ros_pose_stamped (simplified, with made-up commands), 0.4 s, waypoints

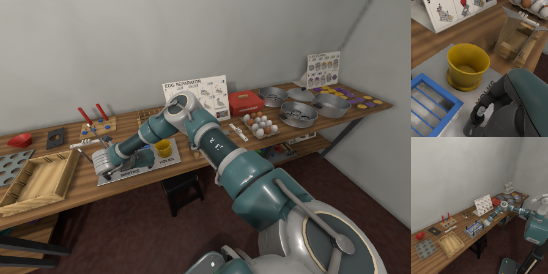R 603 -38 70, 35 -1 -94, -1 -100 1, 7, tips 15 30 125, 16 60 126, 7 45 63, -10 43 56, -22 42 51. Base. Head -35 45. Camera 121 -48 627, 58 -40 -71, -57 -82 0
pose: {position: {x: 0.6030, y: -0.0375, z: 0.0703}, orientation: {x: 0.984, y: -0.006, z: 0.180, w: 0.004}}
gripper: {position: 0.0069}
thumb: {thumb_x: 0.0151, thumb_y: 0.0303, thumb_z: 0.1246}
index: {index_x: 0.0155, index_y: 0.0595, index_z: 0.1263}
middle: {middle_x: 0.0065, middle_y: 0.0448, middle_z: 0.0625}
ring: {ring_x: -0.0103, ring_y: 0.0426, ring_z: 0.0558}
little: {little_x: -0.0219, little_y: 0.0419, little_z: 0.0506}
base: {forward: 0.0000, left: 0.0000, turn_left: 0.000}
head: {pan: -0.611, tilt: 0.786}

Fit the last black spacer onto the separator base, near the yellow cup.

pose: {position: {x: 0.6028, y: -0.0376, z: 0.0691}, orientation: {x: 0.984, y: -0.006, z: 0.179, w: 0.004}}
gripper: {position: 0.0129}
thumb: {thumb_x: 0.0151, thumb_y: 0.0254, thumb_z: 0.1242}
index: {index_x: 0.0146, index_y: 0.0651, index_z: 0.1258}
middle: {middle_x: 0.0065, middle_y: 0.0449, middle_z: 0.0635}
ring: {ring_x: -0.0105, ring_y: 0.0429, ring_z: 0.0557}
little: {little_x: -0.0215, little_y: 0.0419, little_z: 0.0505}
base: {forward: -0.0001, left: 0.0000, turn_left: 0.000}
